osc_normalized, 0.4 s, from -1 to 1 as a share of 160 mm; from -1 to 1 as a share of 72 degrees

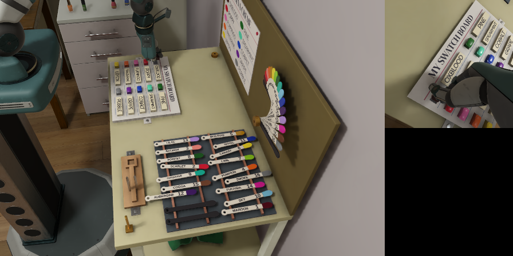R 427 304 847, 5 60 -80, -6 -80 -60, 0, tips 50 50 116, 21 46 120, 6 40 64. Base. Camera 444 -781 1633, 9 66 -75, 99 -12 2

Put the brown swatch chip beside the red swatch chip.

[-0.050, 0.046, -0.104, 0.000, -0.002, -0.003, 1.00, 0.000, 0.000, 0.000, 0.000, 0.000, 0.000, 0.000, 0.000, 0.000, 0.000, 0.000, 0.000]
